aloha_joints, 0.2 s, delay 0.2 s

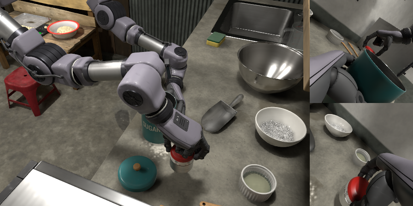R joints 44 0 63 6 -72 -10, 707 -251 120, -1 0 -100, 98 17 -1, 53, tips 14 13 125, 23 80 125, 5 82 125, -12 42 56, -27 39 51. L joints 40 -12 39 76 -64 -14, 585 -113 73, -37 -91 -19, -93 38 0, 96, tips 15 9 124, 26 -108 122, 5 -106 125, -16 -106 122, -40 -102 103. Torso joints 648. Base. Camera 801 -659 650, -29 69 -67, 92 39 0
[0.695, -0.207, 0.682, 1.328, -1.125, -0.248, 1.00, 0.015, 0.009, 0.124, 0.026, -0.108, 0.122, 0.005, -0.106, 0.125, -0.016, -0.106, 0.122, -0.040, -0.102, 0.103, 0.775, -0.004, 1.107, 0.104, -1.252, -0.175, 0.55, 0.014, 0.013, 0.125, 0.023, 0.080, 0.125, 0.005, 0.082, 0.125, -0.012, 0.042, 0.056, -0.027, 0.039, 0.051, 0.648, 0.000, 0.000, 0.000]

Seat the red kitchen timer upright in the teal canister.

[0.597, -0.167, 1.046, 1.102, -1.273, 0.079, 0.89, 0.018, -0.041, 0.124, 0.029, -0.091, 0.126, 0.005, -0.082, 0.125, -0.018, -0.096, 0.124, -0.040, -0.102, 0.103, 0.794, 0.000, 1.144, 0.266, -1.348, -0.119, 0.40, 0.019, 0.059, 0.109, 0.022, 0.053, 0.119, 0.005, 0.058, 0.119, -0.012, 0.043, 0.055, -0.027, 0.040, 0.050, 0.649, 0.000, 0.000, 0.000]
